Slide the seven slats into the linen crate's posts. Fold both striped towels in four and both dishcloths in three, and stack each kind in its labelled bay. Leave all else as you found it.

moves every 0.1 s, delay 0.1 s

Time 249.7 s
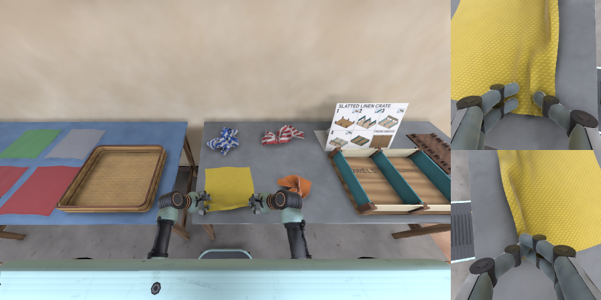C552 R533685310461589525510477597000t500497645i512499646m488504647e554630217 L478692314550583526513522403018t500518645i512483646m488483647e450631221 E500552

L501504502506497500500t500495500i500505500m500506500
L500503502506497501500t500495500i500505500m500506500
L500503502504498501500t500496500i500505500m500506499
L500502503t500497501i500505500m500506500
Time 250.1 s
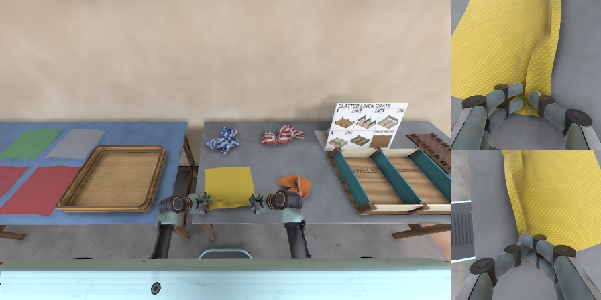C552 R533685310460589525510477597000t500497645i512499646m488504647e554630217 L478693314549581533517529406005t500511645i512489646m488489647e451630217 E500552

L500502503t500496501i500505500m500505500
L500502502t500496500i500505500m500505500
Lt500495500i500505500m500505500
Lt500494499i500505500
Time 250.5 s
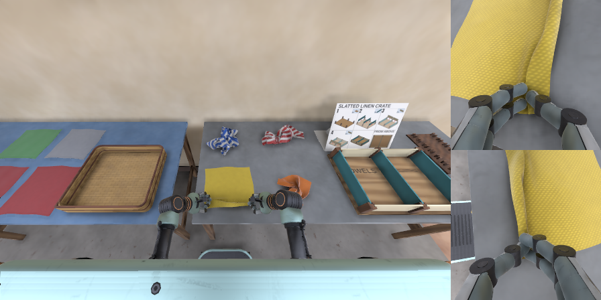C552 R533685310461589525510477597000t500497645i512499646m488504647e554630217 L478693315548580535517530406000t500509646i512494647m488495647e451630218 E500552

Lt500498499i500503500m500501500
Lt500486493i500509496m500510496
Lt500476486i500517491m500518491
Lt500469479i500522486m500525486
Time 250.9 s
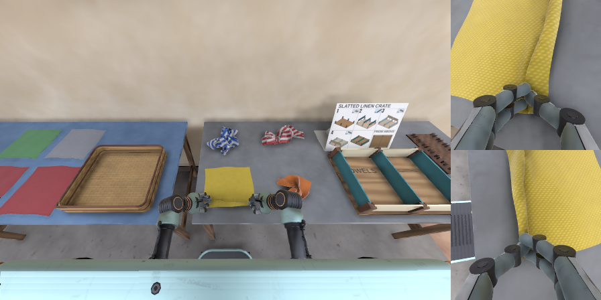C552 R533685310461589525510477597000t500497645i512499646m488504647e554630217 L478692316548580535517530406000t500506646i512499646m488495647e451630218 E500552

Lt500472481
Lt500475483i500519488
Lt500483488i500517490m500513493
Lt500484488i500515491m500511493
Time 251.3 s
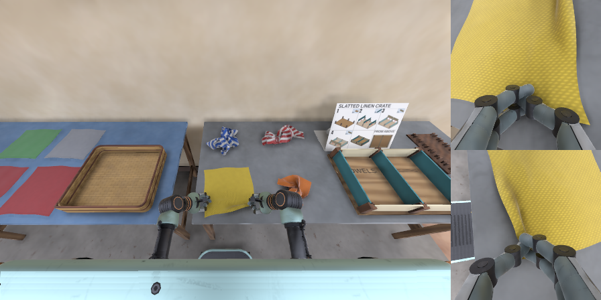C552 R533685310461589525510478597000t500497645i512499646m488504647e554630216 L478693316548580535517530406000t500495640i512502643m488506642e451630218 E500552

L501500498t500497496i500503497m500500499
L500496499t500520503i500483502m500479504
L500492500t500534506i500469503m500473504
L500488500m500467505
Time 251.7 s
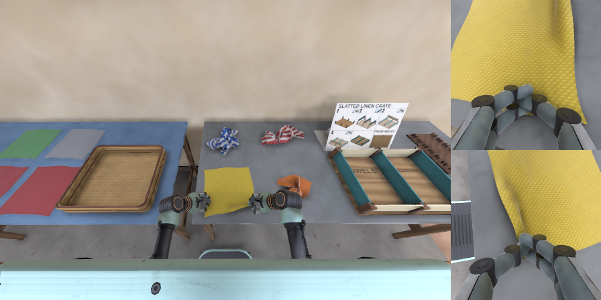C552 R533685310461589524510478597000t500497645i512499646m488504647e554630216 L478692315548581534517530406000t500498638i512499642m488503641e451630217 E500552

L500490500498501500500t500524506i500476503
L500492500496503500500t500510500m500485501
L500494500495504500500m500494500
L500495499494503500500t500505500
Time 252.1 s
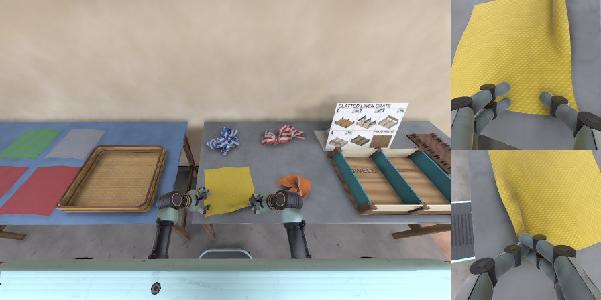C552 R533685310461589525510477597000t500497645i512499646m488504647e554630216 L478688315549582530514526405040t500528645i512471646m488471646e451630219 E500552

L500495498494503501500
L499495497494504501500
L500495497493504500500
L500496497493503500500
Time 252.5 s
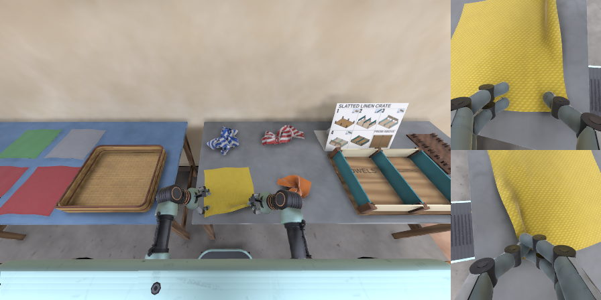C552 R533685310461589525510477597000t500497645i512499646m488504647e554630216 L478686314550585520509518402044t500531645i512470646m488470646e451631223 E500552

L500497496494503500500
L501497495494504500500
L501498494494504500500
L501498494494503500500
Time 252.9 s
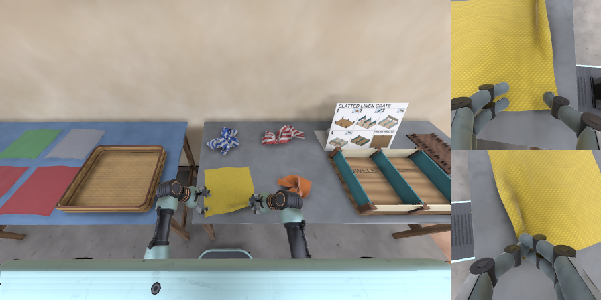C552 R533685310461589525510478597000t500497645i512499646m488504647e554630216 L478685312550586510504509400045t500531645i512470646m488470646e450632227 E500552

L500499494495503501500
L501500495496503501500
L501500496497502500500
hold
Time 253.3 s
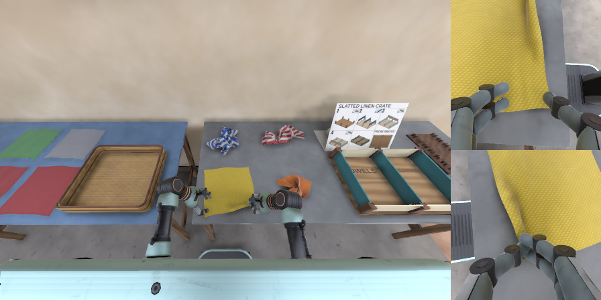C552 R533685310461589525510478597000t500497645i512499646m488504647e554630216 L478684310550587502500502400045t500531645i512470646m488470646e451632229 E500552

L500500498499500500500
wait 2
L500499500
E493500
E473501
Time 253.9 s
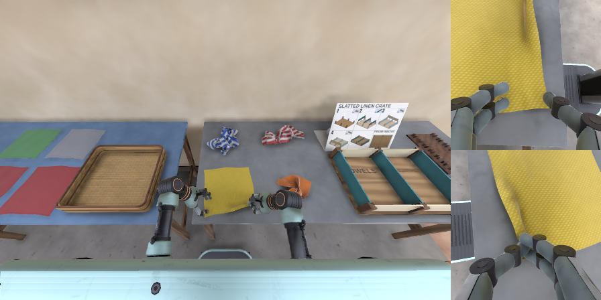C552 R533685310461589525510478597000t500497645i512499646m488504647e554630216 L478684309550587500500500400045t500531645i512470646m488470646e451632230 E500552

E444502
E412503
E383504
E360505
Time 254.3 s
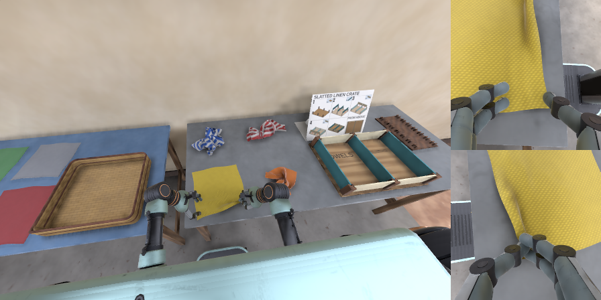C552 R517685315457589517492478597000t500497645i512499646m488504647e556630227 L464684304549587510519500402045t500531645i512470646m488470646e452632221 E489552

E343505
E338506
E342505
E356505
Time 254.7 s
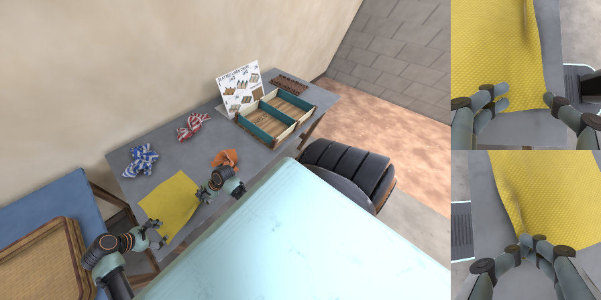C554 R465684309455589488436478573000t500497645i512499646m488504647e548630261 L428684269534587537573500432045t500531645i512470646m488470646e467631194 E453554

E375504
E403504
E436502
hold
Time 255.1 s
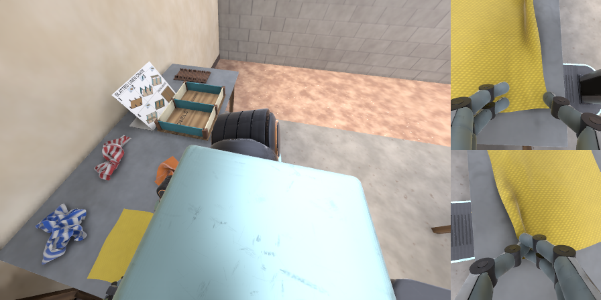C555 R428684278469589466407478528000t500497645i512499646m488504647e525629282 L419683224509587549598500481045t500531645i512470646m488470646e492631182 E421555

hold
hold
hold
hold
